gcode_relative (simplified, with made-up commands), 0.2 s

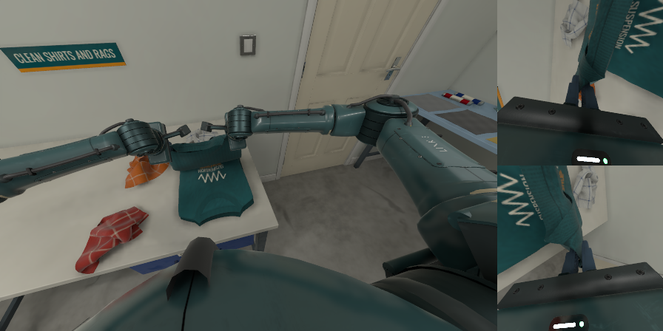R 604 -84 1018, 73 1 -68, 68 0 73, 8. L 595 135 1021, 73 0 -68, -68 0 -73, 7. Base. Head -14 46. Camera 108 -20 1377, 68 -17 -72, -25 -97 0

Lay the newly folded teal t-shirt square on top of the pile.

T1 G91 G1 X-11.1 Y-0.7 Z-10.5 A0.4 B-0.9 C0.0 S5.2
T2 G91 G1 X-10.5 Y-0.8 Z-10.6 A-0.2 B-0.9 C0.0 S5.3
